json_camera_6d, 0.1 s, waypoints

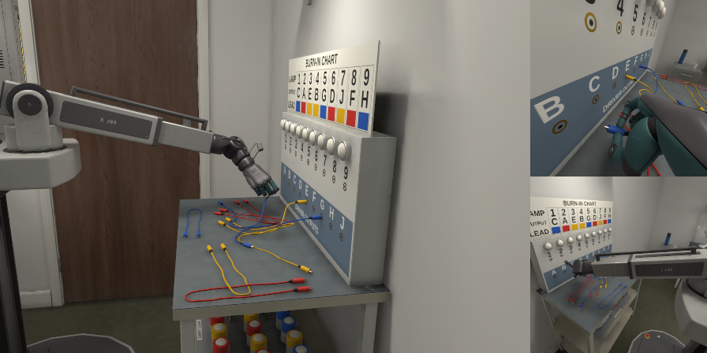R 31 69 1417, 47 79 40, 38 22 -90, 0, tips 18 37 104, 22 57 103, 7 32 70, -8 29 64, -17 31 57. Base. Camera 469, 2 -97 -23
{"arm": {"position": [0.031, 0.069, 1.417], "rotation": [0.797, -0.571, 0.196, 0.382, 0.224, -0.897], "gripper": 0.000, "thumb": [0.018, 0.037, 0.104], "index": [0.022, 0.057, 0.103], "middle": [0.007, 0.032, 0.070], "ring": [-0.008, 0.029, 0.064], "little": [-0.017, 0.031, 0.057]}, "base": [0.000, 0.000, 0.000]}

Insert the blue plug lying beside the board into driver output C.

{"arm": {"position": [0.049, 0.058, 1.393], "rotation": [0.819, -0.571, 0.061, 0.232, 0.232, -0.945], "gripper": 0.000, "thumb": [0.020, 0.055, 0.092], "index": [0.022, 0.043, 0.093], "middle": [0.007, 0.032, 0.069], "ring": [-0.009, 0.029, 0.063], "little": [-0.017, 0.031, 0.057]}, "base": [0.000, 0.000, 0.000]}
